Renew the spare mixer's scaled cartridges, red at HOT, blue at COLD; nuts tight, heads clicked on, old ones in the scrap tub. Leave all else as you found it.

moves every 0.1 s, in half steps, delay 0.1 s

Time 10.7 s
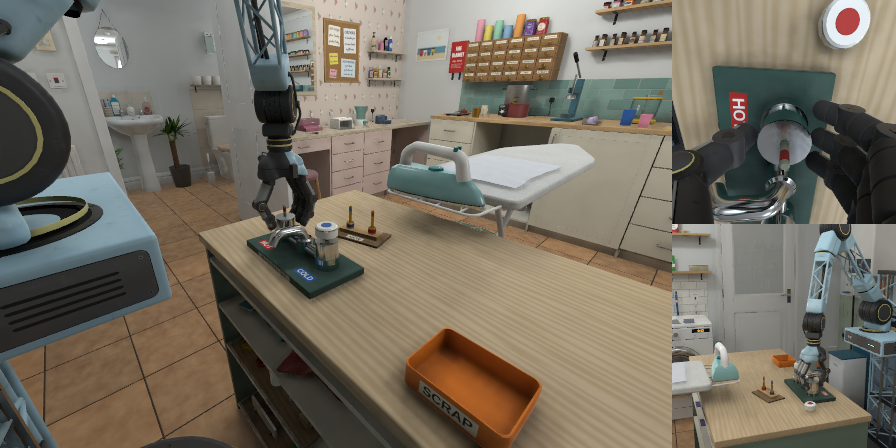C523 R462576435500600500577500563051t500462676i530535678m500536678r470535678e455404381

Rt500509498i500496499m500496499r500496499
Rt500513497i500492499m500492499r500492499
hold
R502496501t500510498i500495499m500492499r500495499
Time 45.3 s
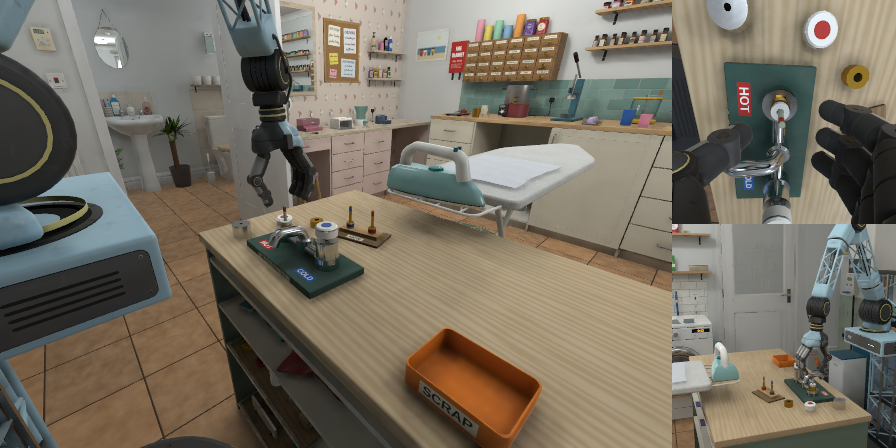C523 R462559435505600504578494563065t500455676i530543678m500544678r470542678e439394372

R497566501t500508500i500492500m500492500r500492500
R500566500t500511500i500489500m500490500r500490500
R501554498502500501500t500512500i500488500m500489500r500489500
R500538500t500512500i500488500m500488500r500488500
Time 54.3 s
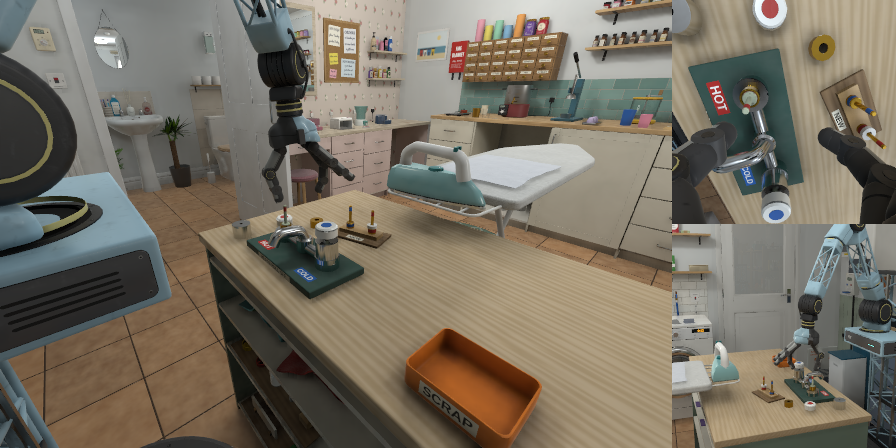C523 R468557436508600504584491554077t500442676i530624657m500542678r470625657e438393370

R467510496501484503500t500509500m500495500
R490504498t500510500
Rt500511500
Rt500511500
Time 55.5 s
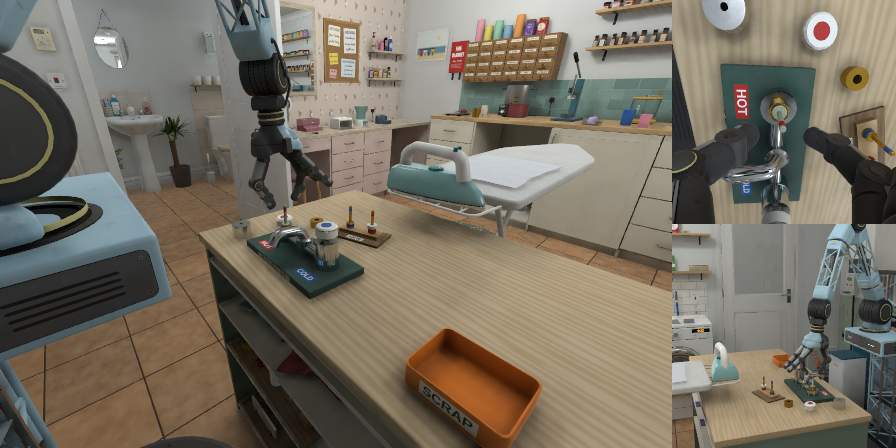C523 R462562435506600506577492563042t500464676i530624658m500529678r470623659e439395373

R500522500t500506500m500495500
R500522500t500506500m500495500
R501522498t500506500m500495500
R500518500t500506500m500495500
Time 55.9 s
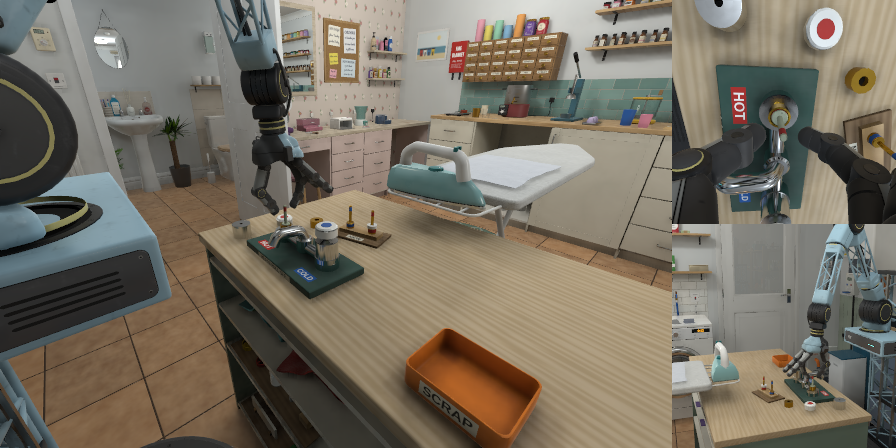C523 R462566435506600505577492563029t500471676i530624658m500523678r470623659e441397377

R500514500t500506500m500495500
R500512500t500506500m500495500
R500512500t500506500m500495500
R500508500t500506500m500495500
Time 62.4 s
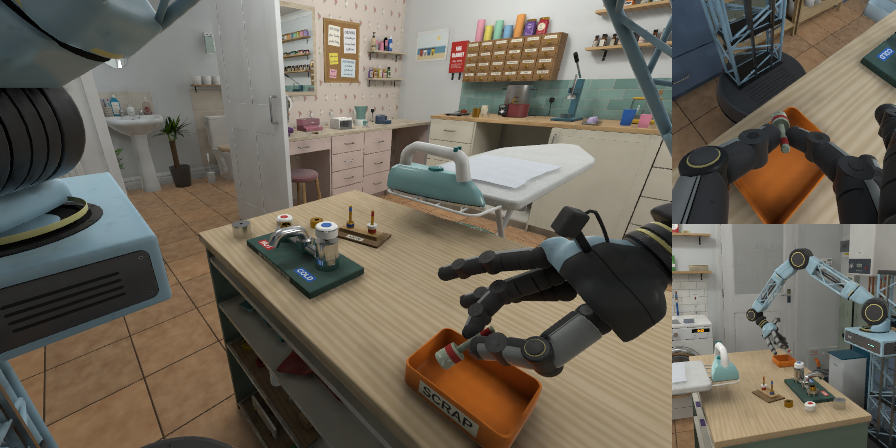C523 R541567321424564509507494600002t500485675i530598676m500511677r470594677e515438323

hold
hold
hold
R499500502
R499502504
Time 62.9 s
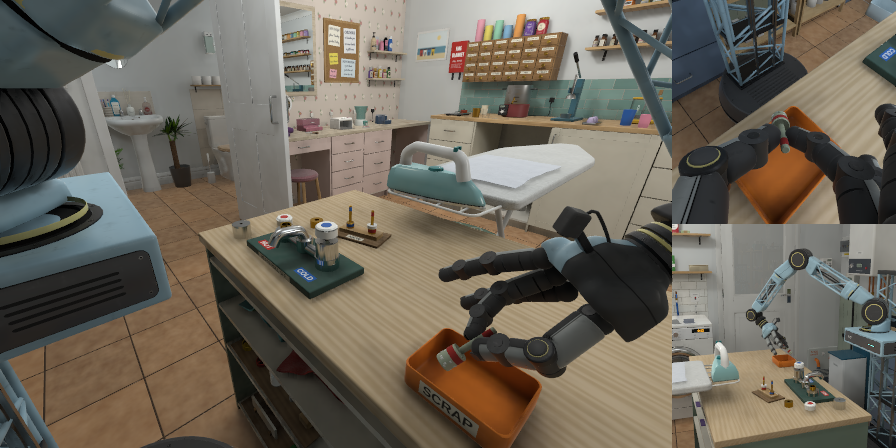C523 R541567321424564509507495600002t500485675i530598676m500511677r470594677e515438323

hold
hold
hold
R502516501
R503534503
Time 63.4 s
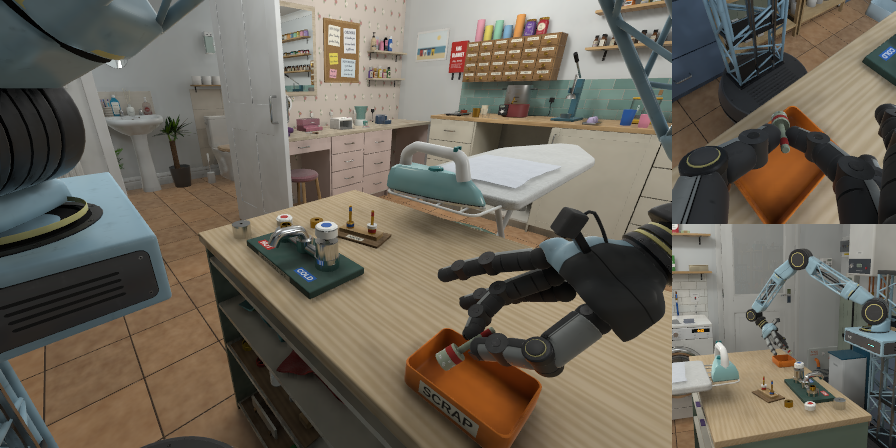C523 R540567321424564509507495600002t500485675i530598676m500511677r470594677e515438323

R503550503
R504554501
R502544501
R502532501
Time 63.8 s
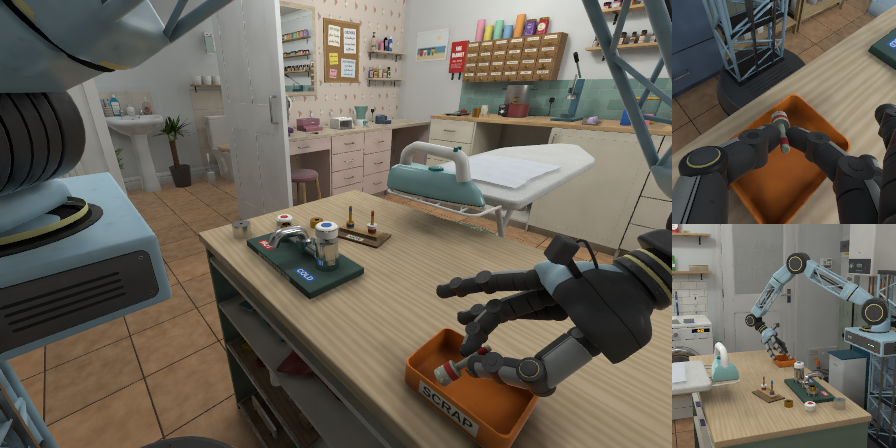C523 R541576322424564509507495600002t500485675i530598676m500511677r470594677e519445323

R506524500
R513518499
R512510498
R503504499501500498500
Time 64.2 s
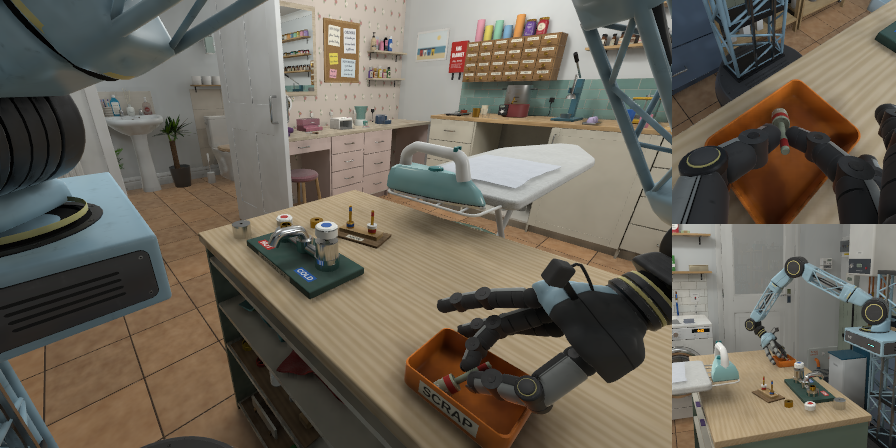C523 R543582322424564509507495600002t500485675i530598676m500511677r470594677e521449323

hold
hold
hold
hold
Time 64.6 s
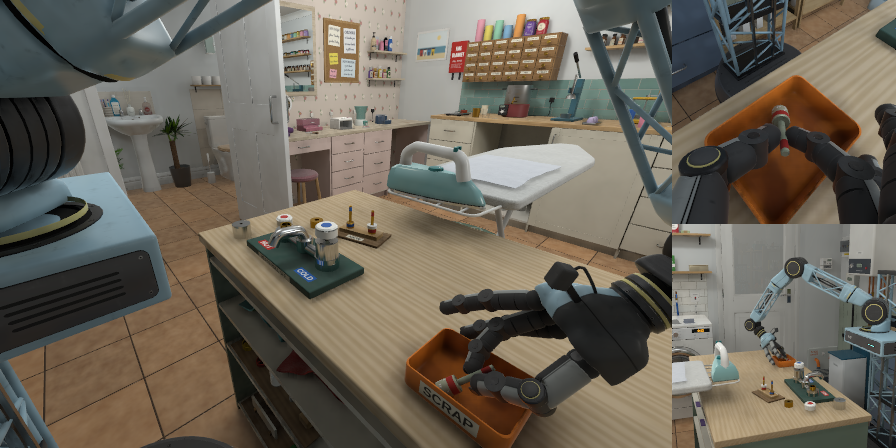C523 R543582322424564509507494600002t500485675i530598676m500511677r470594677e521450323

R500502500t500506498m500490496
R500504500t500499500m500499500
Rm500501500
hold
Rt500499500m500500499
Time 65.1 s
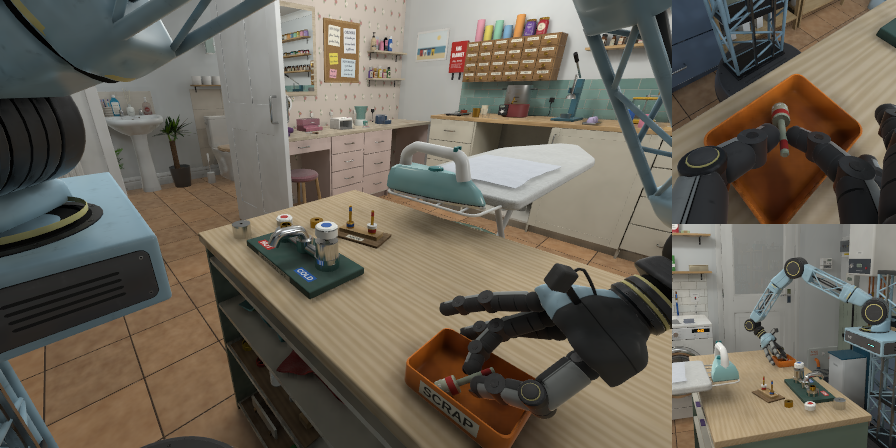C523 R543583322424564509507494600005t500484676i530598676m500512678r470594677e522450323

R500496500m500501500
R500476500t500495500i500502499m500505500r500502499
R499456504500502500500t500491500i500514492m500510500r500516492e484470507
R492450525500512496500t500489500i500520487m500512500r500517491
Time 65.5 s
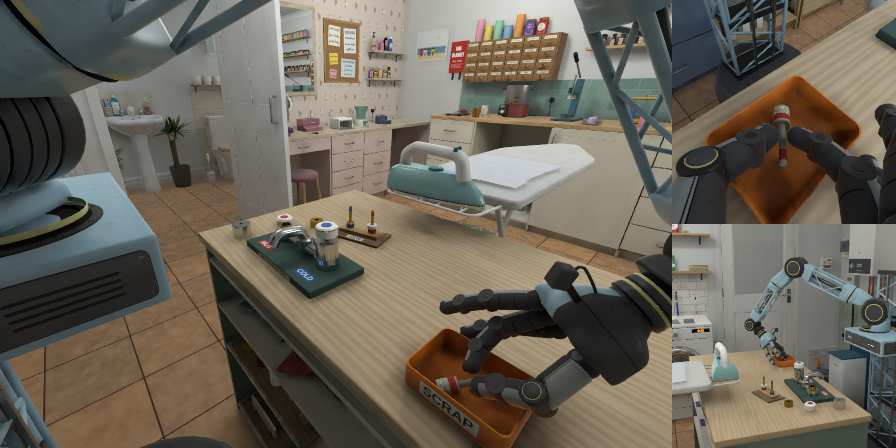C523 R543581322424564509507494600009t500482676i530598676m500514678r470594677e521449323

R488456551499526493500t500488500i500519487m500512500r500516490
R481466585499548487500t500492500i500512491r500514490
R475476611497566481500t500496500i500508493r500513490
R469482621492578477500i500505495m500502500r500510492
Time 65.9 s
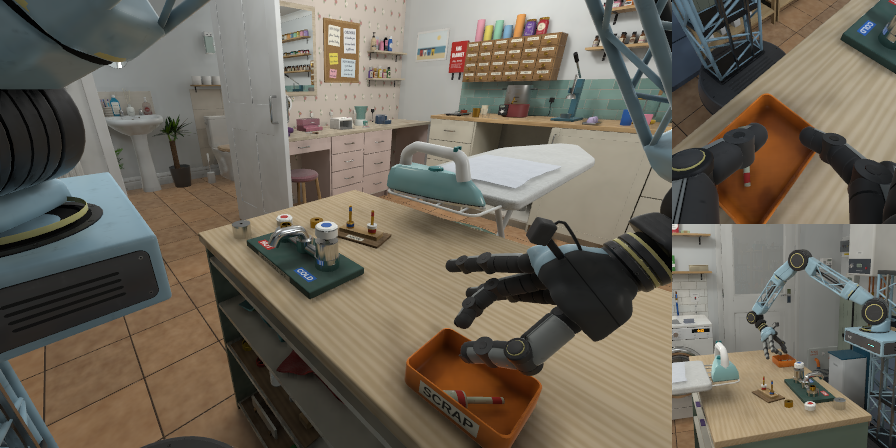C523 R541572332431569522526495597034t500470676i530619662m500527678r470614665e514437324

R469486621490584477500e417400519
R471486616486588477500
R473486612482590480500i500502499
R473486605479588483500r500501499
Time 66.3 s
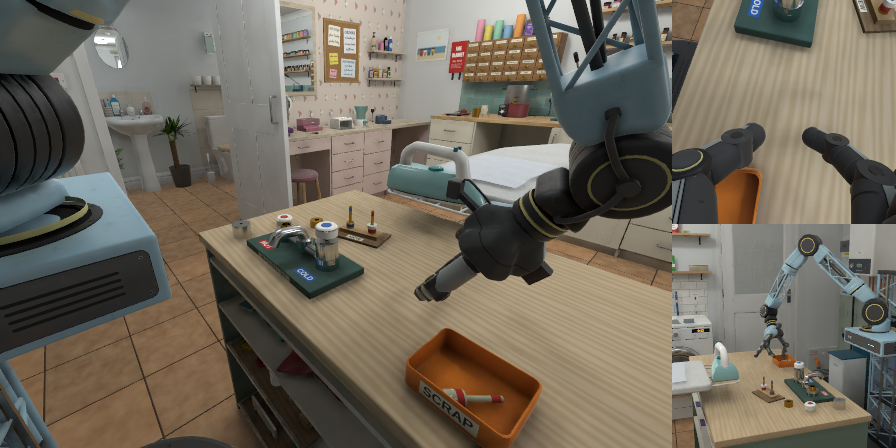C523 R536569361469582549579494561037t500469676i530624657m500529678r470624658e493413330

R473490601477584488500
R474490593478580491500
R479492574483562495500
R486494552488544497500
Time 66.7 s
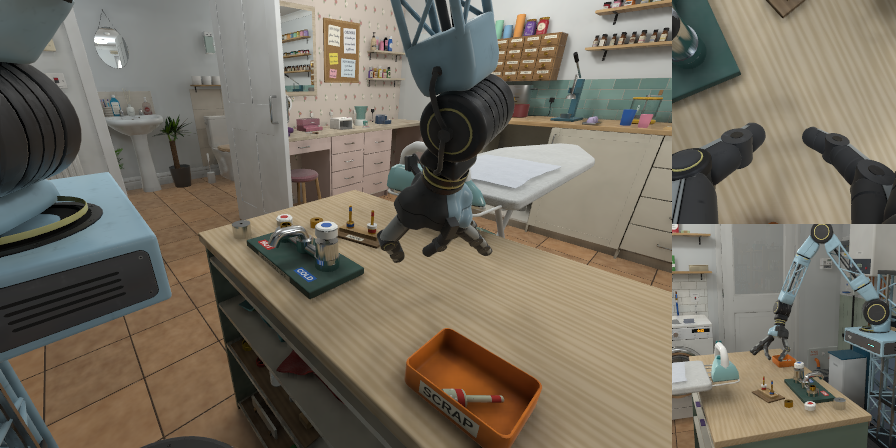C523 R531568381503591542600493507037t500469676i530625657m500529678r470625657e476401341

R492496542490536498500
R490496541489534500500
R491494544489532500500
R491496544489532500500e466494553
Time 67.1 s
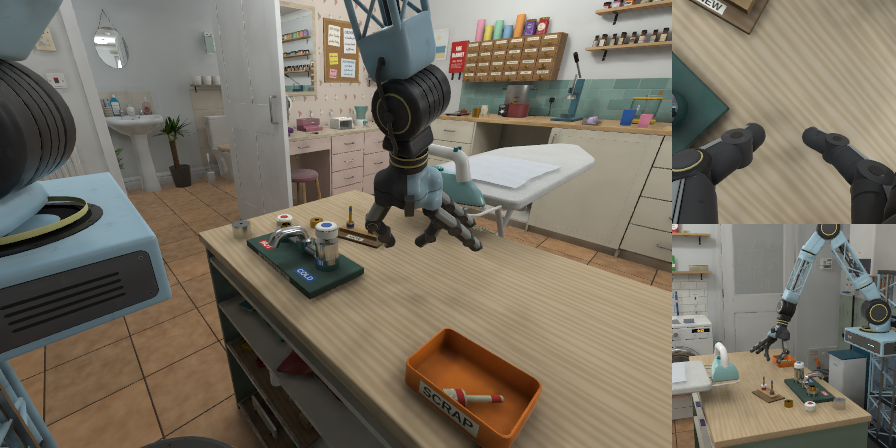C523 R529567389513593534598493484037t500469676i530625657m500529678r470625657e471399348

R493496538491528501500e468498552
R494496532493524501500e468500554
R494498530495522502500e466504558
R495498528493522501500e464506559
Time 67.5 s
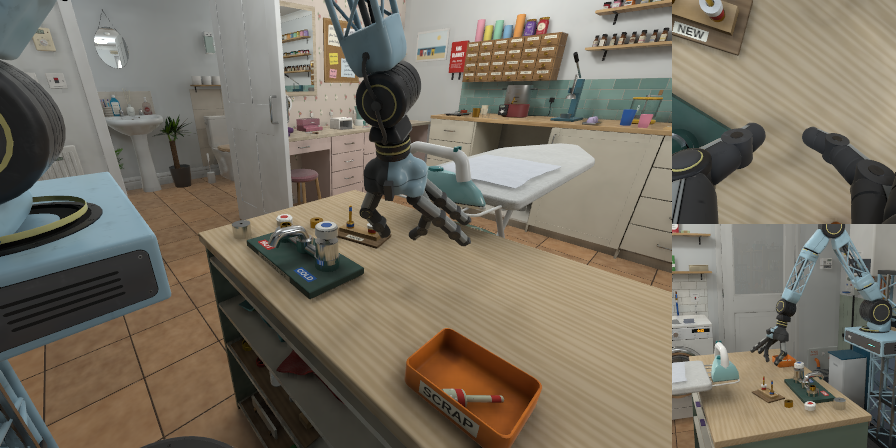C523 R528566398518595524592492462037t500469676i530625657m500529678r470625657e462399362

R495498528492522503500e463508561
R494498530494522504500
R494498530495522502500
R493498529493522501500e458514561
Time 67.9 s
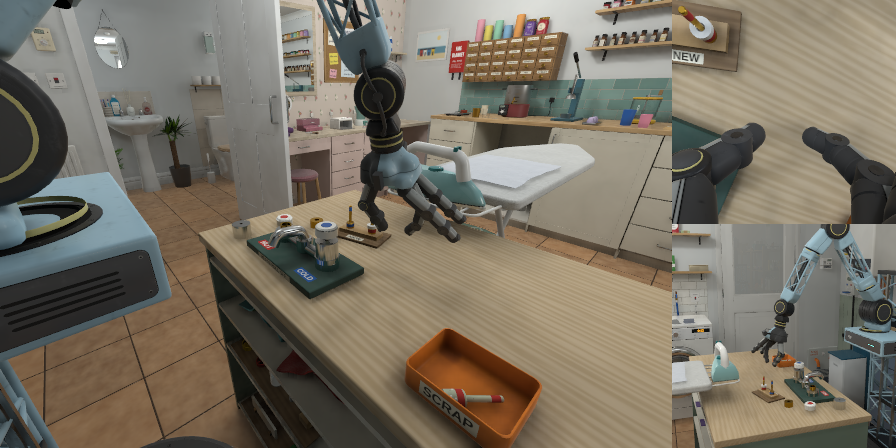C523 R527566403519597518586493449037t500469676i530625657m500529678r470625657e457400372

R494496532492522503500e459516559
R493496538491528505500e457520565
R491498548493532506500e455526568
R489496554493534506500e457528565
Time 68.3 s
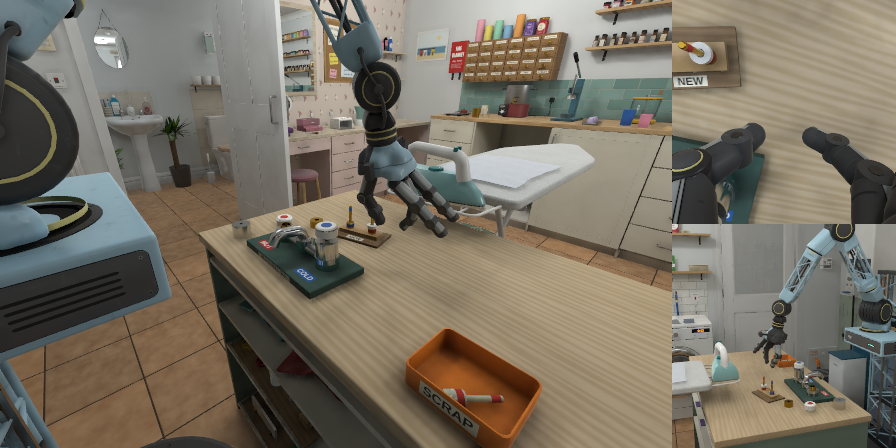C523 R526565411518598508574492433037t500469676i530625657m500529678r470625657e446405388

R490496552493536508500e460532564
R491496555491536507500e460536568
R489496577491544512500e457552582
R484494604492556514500e457568591
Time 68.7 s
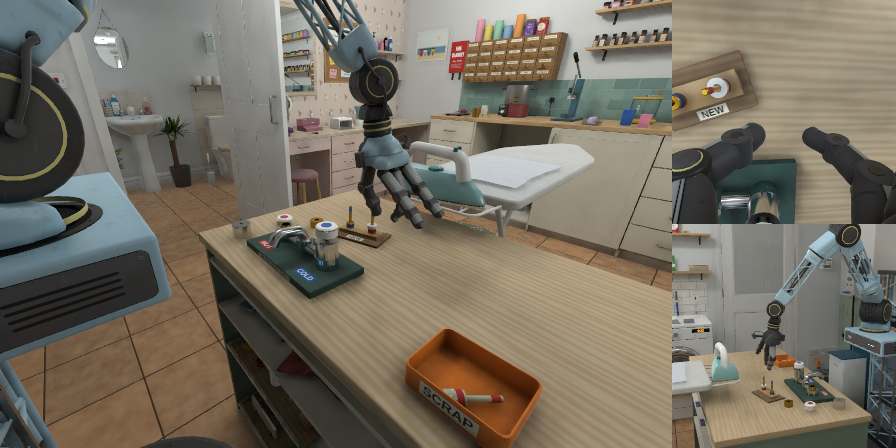C523 R524564421514599500557492418037t500469676i530625657m500529678r470625657e440410398

R483498603492552514500
R485502580496536511500
R493502545500518506500
hold
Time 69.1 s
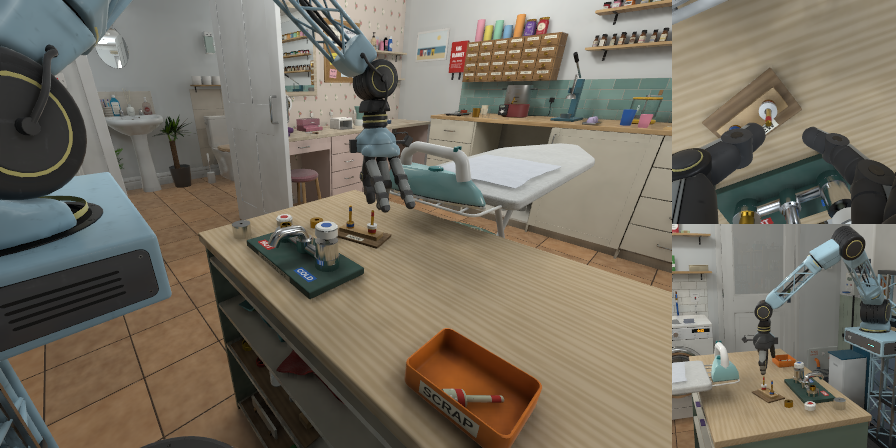C523 R520564440503600491527491404037t500469676i530625657m500529678r470625657e433423414

R499500502
R501500498500500500500
hold
hold
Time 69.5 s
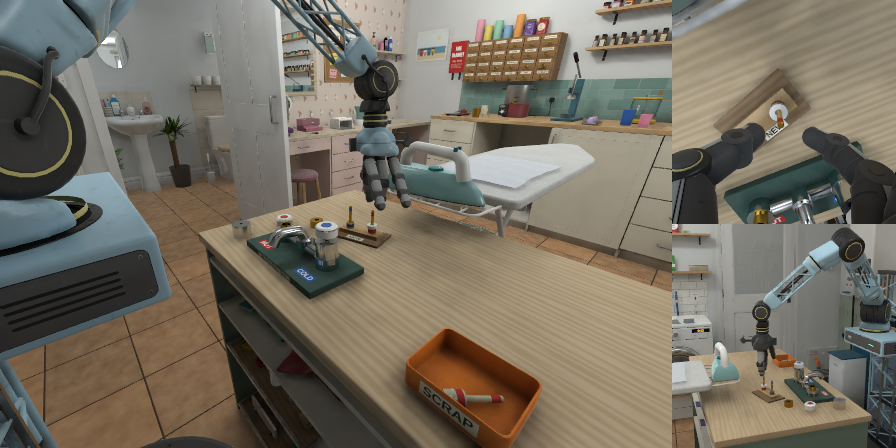C523 R520564442502600491524491403037t500469676i530625657m500529678r470625657e433424415

hold
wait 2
R499500497
hold
hold
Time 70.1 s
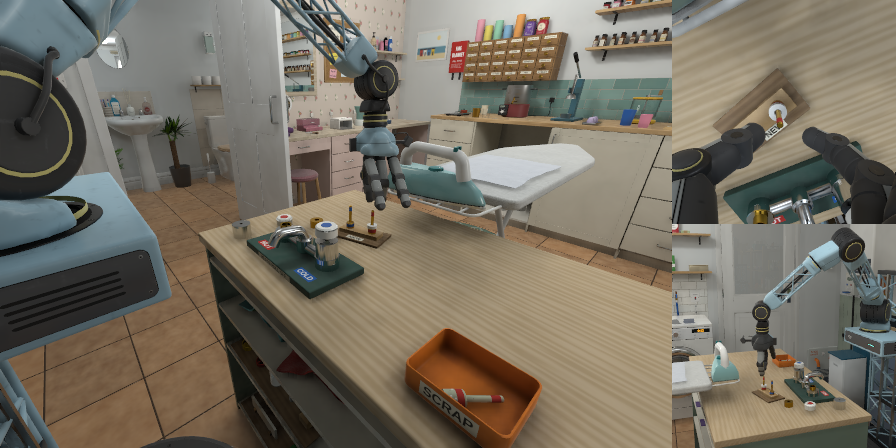C523 R520564442502600491524491403037t500469676i530625657m500529678r470625657e433424415

hold
R500520500t500503500m500498500
R499542502t500506500m500495500
R499556502
R500554500t500505500m500495500
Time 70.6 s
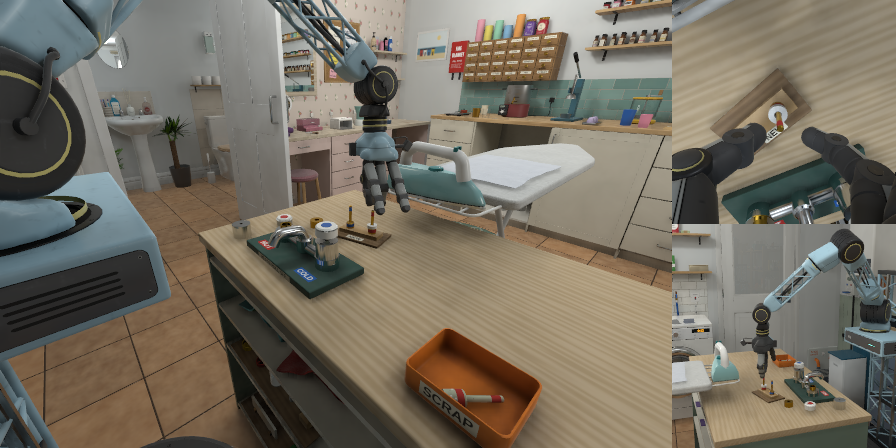C523 R520569442502600491524491403031t500472676i530625657m500526678r470625657e435428418

R501544498t500505500m500495500
R500532500t500505500m500495500
R500516500t500505500m500495500
Rt500505500m500495500
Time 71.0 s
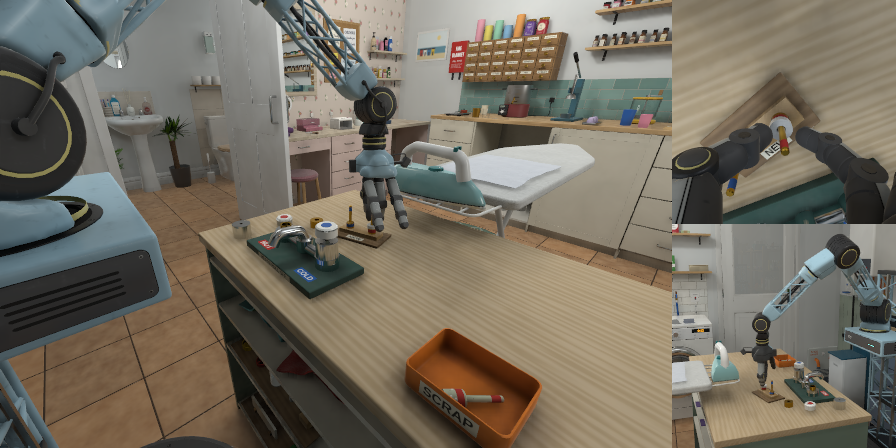C523 R520577442502600491524491403021t500477676i530625657m500521678r470625657e438431420

Rt500505500m500495500
R500500500t500505500m500495500
Rt500505500m500495500
Rt500505500m500495500
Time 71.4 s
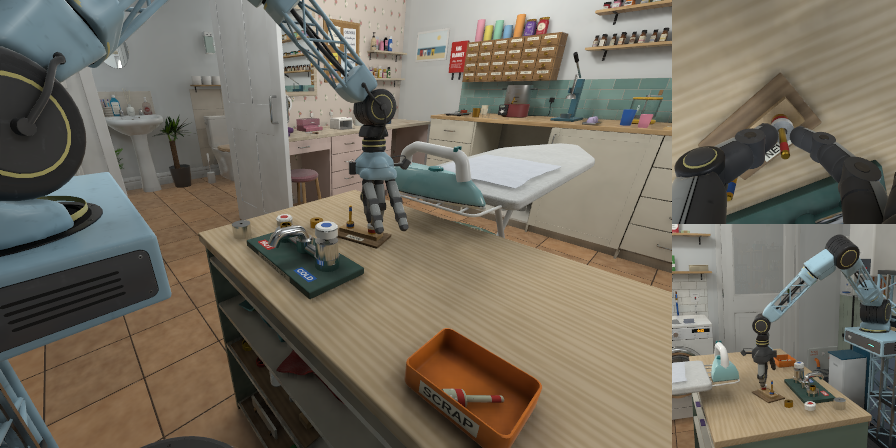C523 R520578442502600491524491403009t500483676i530625657m500515678r470625657e438432420

Rt500506500m500500499
Rt500503499i500499501m500496498r500499501
Rt500505497i500497503m500491496r500495505
Rt500507496i500492507m500486495r500493506
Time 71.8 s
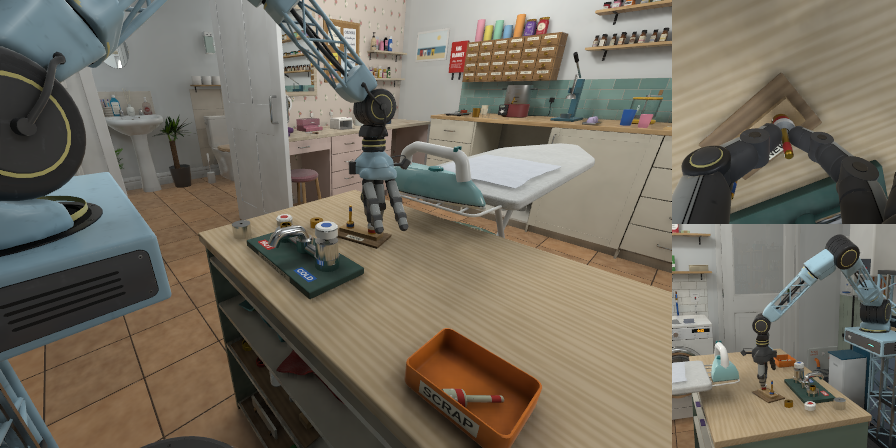C523 R520578443502600491524491403005t500486676i530625657m500515678r470625657e438431420

R500498500i500491508r500493506
R500484500t500508497i500491507r500492506
R500470500i500491506r500492506
R498456499502494501500i500492505r500492506
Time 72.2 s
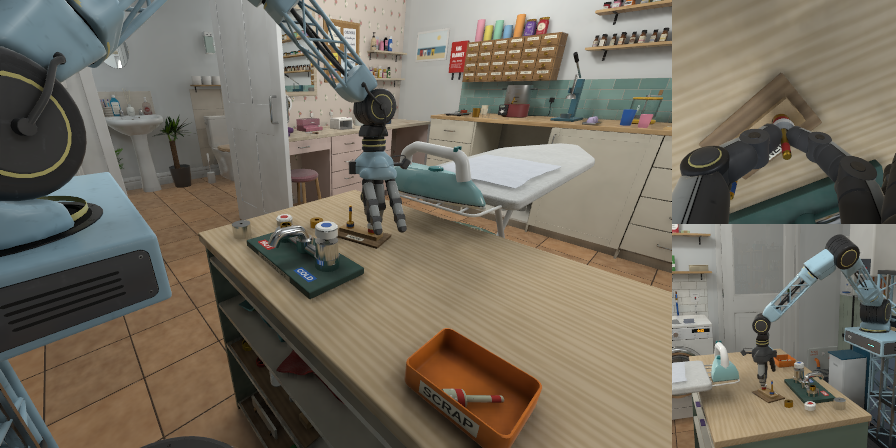C523 R520576443502600491524491403003t500486676i530614666m500512677r470615665e437430419

R492450499500484500500i500492505r500492505
R480452496500474500500i500492505r500493505
R465460497500464500500i500492505r500495503
R449472493500452500500
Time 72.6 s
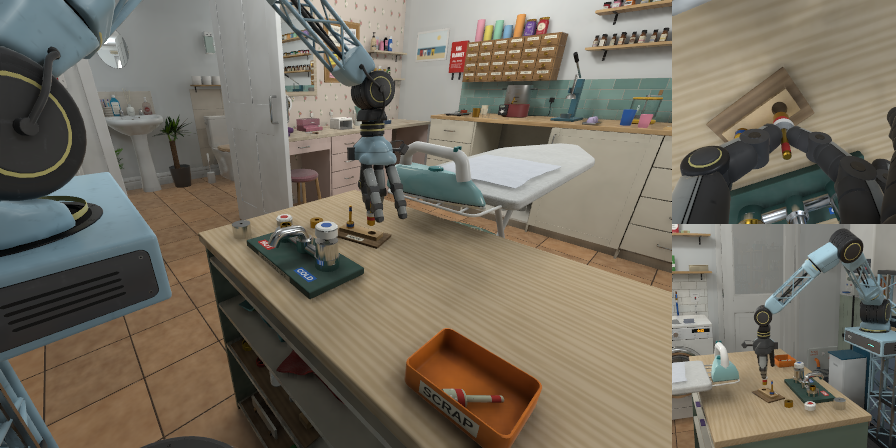C523 R517567442504600492537492408003t500486676i530604672m500512678r470607671e433421413

R435480491500438500500i500496502r500500499
R418488489498420499500r500499501
R413492487497408501500r500496502
R409494485499402502500i500498501r500496502
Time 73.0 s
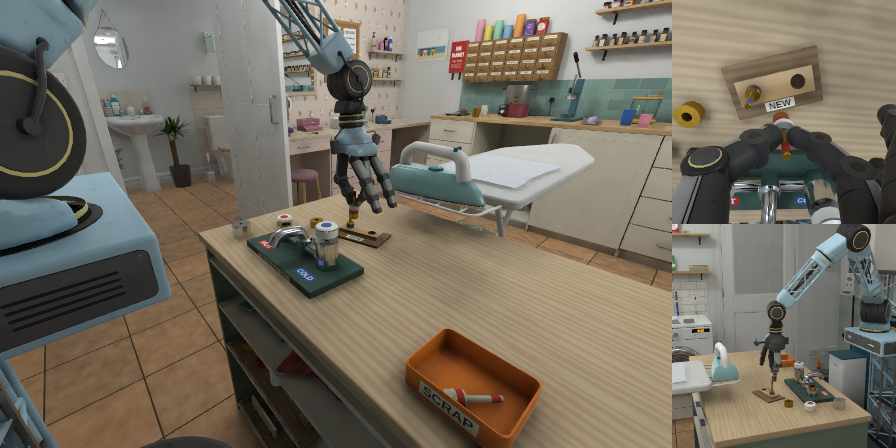C523 R502563440507600495578491438003t500486676i530599675m500512678r470605672e427410402

R411494486499400502500r500500499
R411494486500400500500r500499500
R408496487500400500500r500497501
R402496487499404502500r500495503
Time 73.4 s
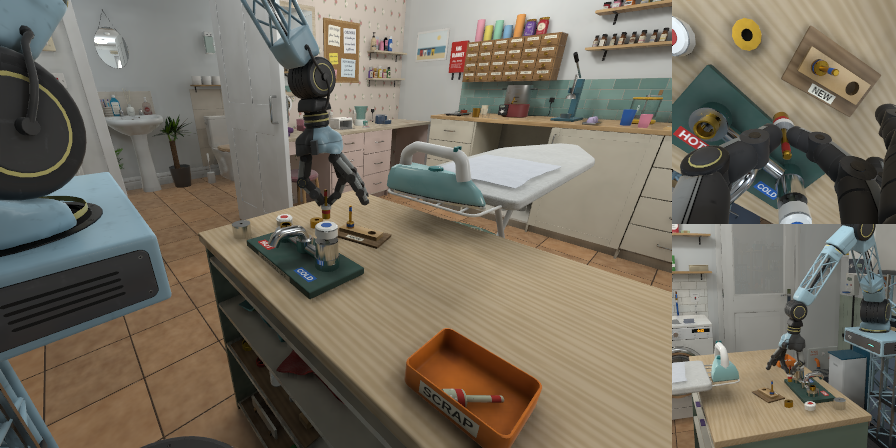C523 R483562438510600501599490507003t500486676i530598675m500512678r470601673e426400388

R403498485499412502500r500495502
R418500489499436502500
R441502491499460502500
R469502496499482502500
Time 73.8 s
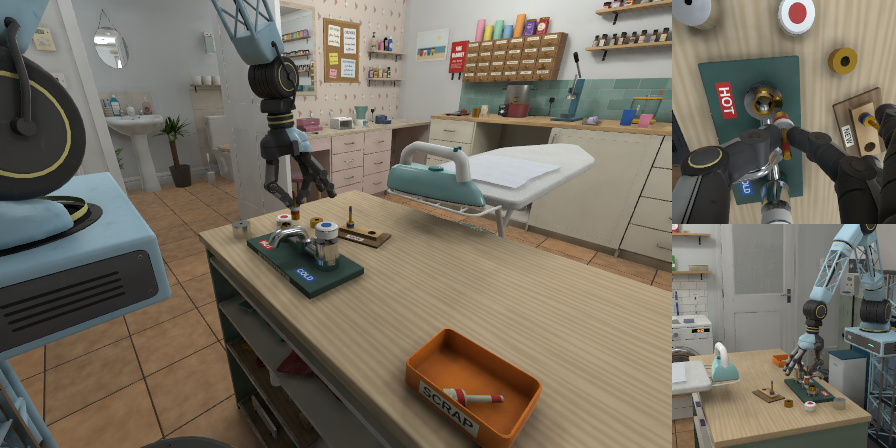C523 R465562435508600505580491559002t500486676i530598676m500512678r470595676e424395380

R490500498
hold
hold
hold
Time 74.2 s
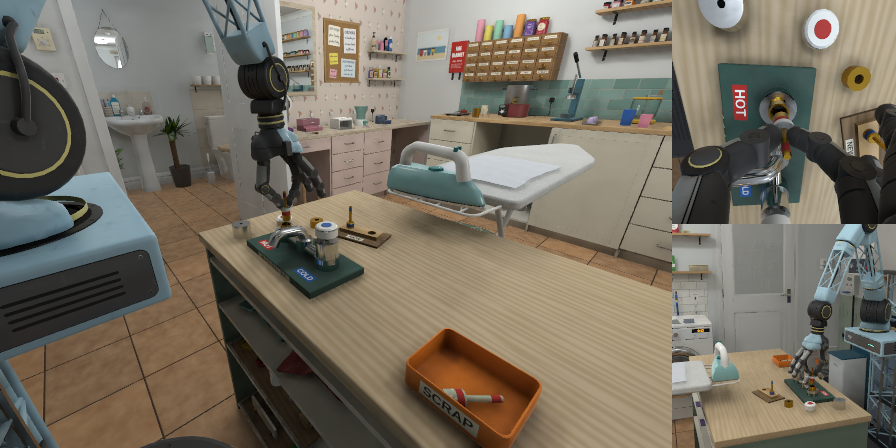C523 R462562435507600506577491563002t500486676i530598676m500512678r470595676e425395380

R498508499
R496518500
R496524500
R498524499
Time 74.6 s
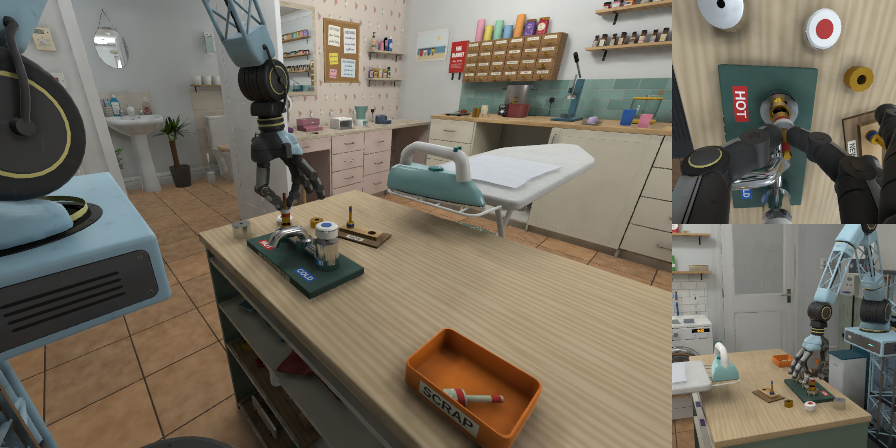C523 R462564435507600505578491562002t500486676i530598676m500512678r470595676e425396382

R501524498
R501524498
R500528500
R500530500
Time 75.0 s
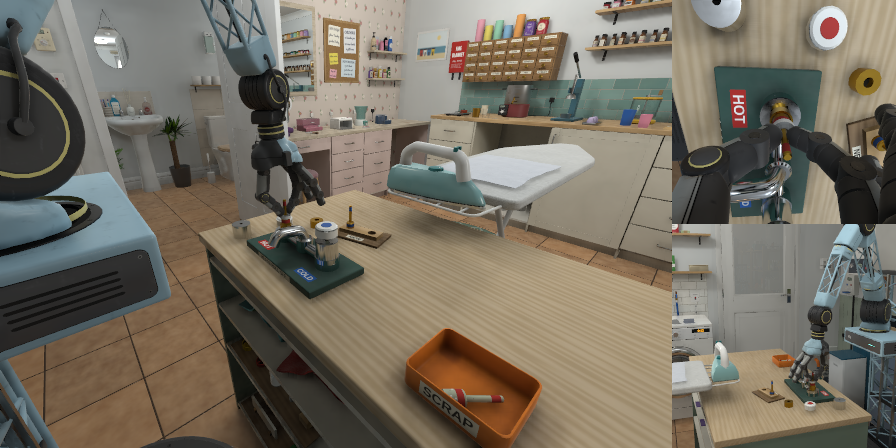C523 R461569435507600506578491563002t500486676i530598676m500512677r470595676e427398386

R501530498
R501528498
R501520498
R501520498
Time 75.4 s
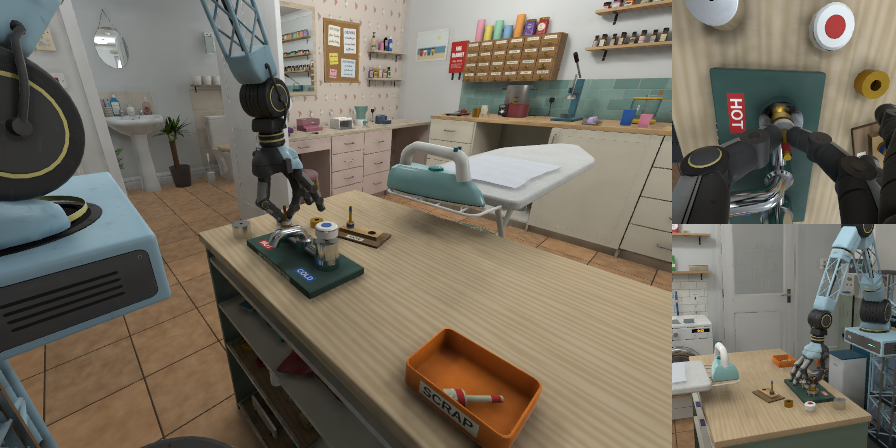C523 R461572435507600506578491563002t500487675i530598676m500512677r470595676e428400388

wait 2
Rt500503499i500499500m500492498r500499500
Rt500485506i500497501m500511505r500498501
Rt500459511i500496502m500546509r500497502
Rt500431505i500495502m500565506r500496502
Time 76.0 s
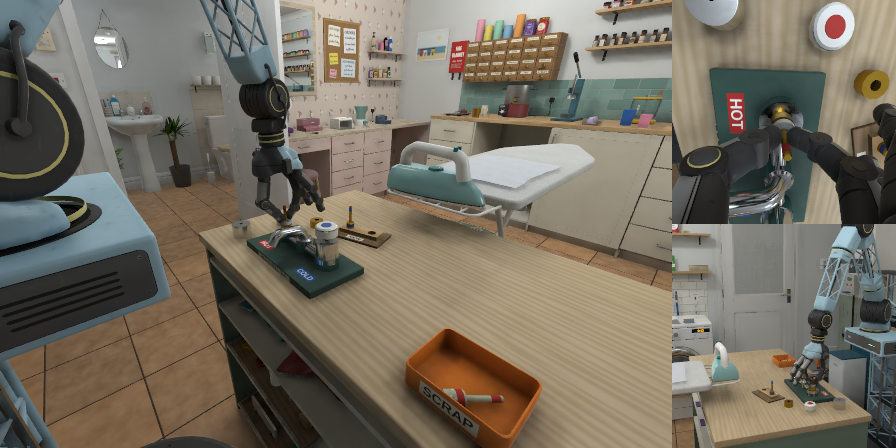C523 R461572435507600506578491563016t500475680i530595677m500515677r470594677e428400388

Rt500435497m500566504
R502514501t500459493i500497501m500544494
Rt500477492m500523493
Rt500488495
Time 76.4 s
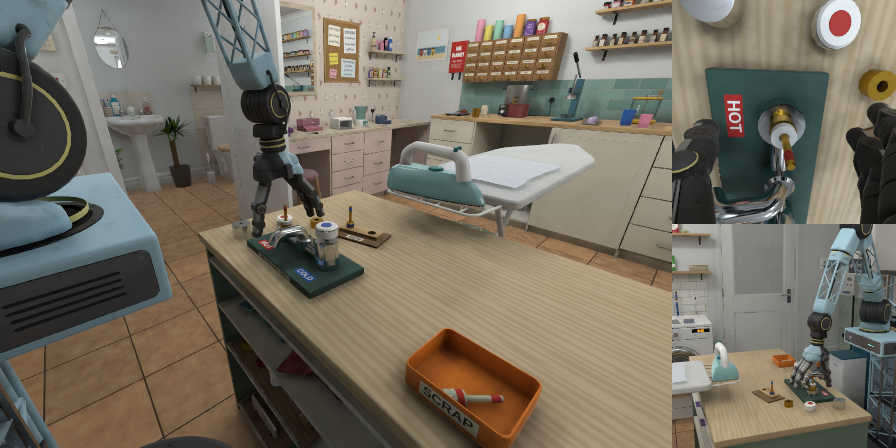C523 R461575435507600505578491562147t500414679i530591678m500584680r470591678e429401390

hold
R500486500500496500500t500500498i500496500m500498499r500496500
R500462500500492500500t500505499i500493500m500493500r500493500
R501438503499482502500t500509500i500491500m500491500r500491500
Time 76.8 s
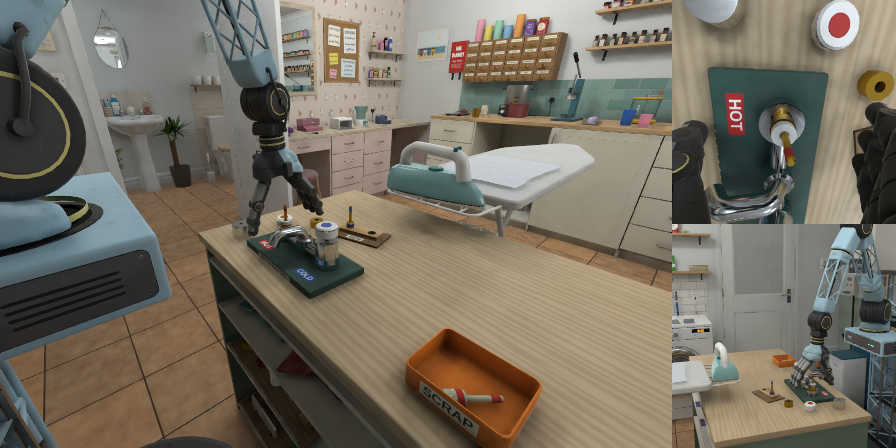C523 R461573435507600506576491564152t500410676i530588678m500587678r470588678e429401389

R506424507499470502500t500510500i500490500m500490500r500490500e490464438
R514434519497462503500t500510500i500490500m500490500r500490500
R524462538497460503500t500508500i500490500m500490500r500490500
R541490564495452502500t500506500i500490500m500490500r500490500
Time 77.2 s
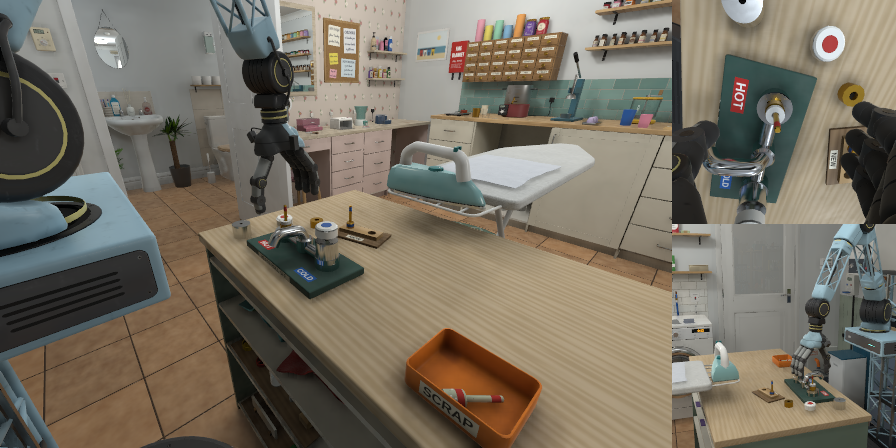C523 R464558439504600506557493582126t500423677i530573679m500573678r470573678e429394378

R558504588495438502500t500506500i500490500m500489500r500489500
R557508589495434502500t500506500i500489500m500489500r500489500
R547514571497446501500t500507499i500490500m500489500r500489500
R533532552497454501500t500508499i500489500m500489500r500489500
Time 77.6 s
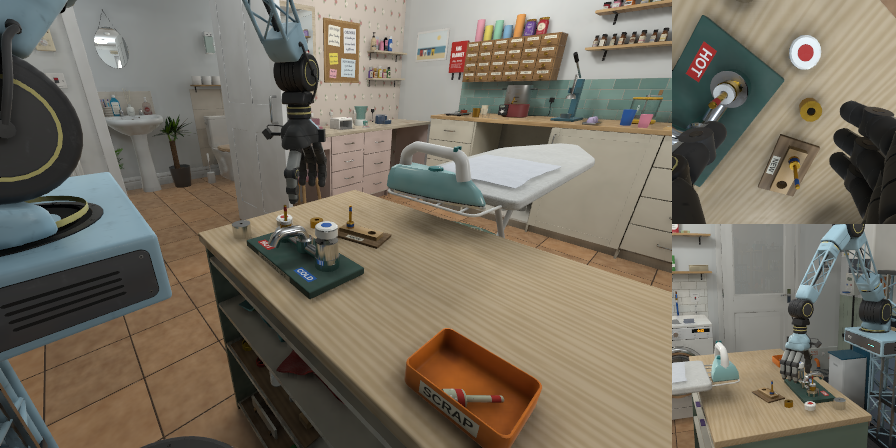C523 R475560456500600502517498598106t500430677i530561679m500559678r470560678e441403387

R525560540498454499500t500509499i500489500m500490500r500489500
R521578534498458499500t500509500i500496500m500495500r500496500
R516572526500468500500t500510500i500496500m500496500r500496500
R509546514500482500500t500510500i500497500
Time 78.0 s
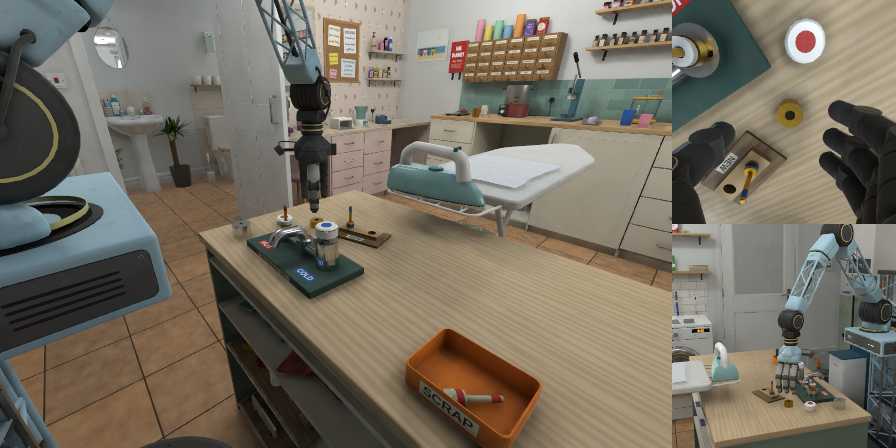C523 R479572463500600500490500599089t500439676i530552679m500551678r470552678e449411395

R504520506t500499500i500499500m500499500
Rt500502500i500497500m500496500r500496500
Rt500502500i500499500m500499500r500499500
Rt500504500
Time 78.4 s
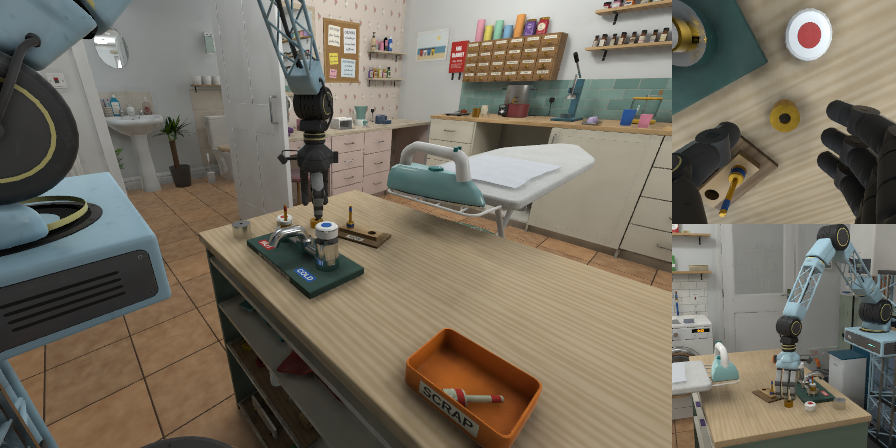C523 R480576464500600500485500599082t500443676i530550679m500548678r470548678e453416399

R500502500t500505500i500498500m500499500r500499500
R500516500t500508500i500495500m500496500r500496500
R498532499t500510500i500491500m500492500r500492500
R498544499t500511500i500489500m500490500r500490500
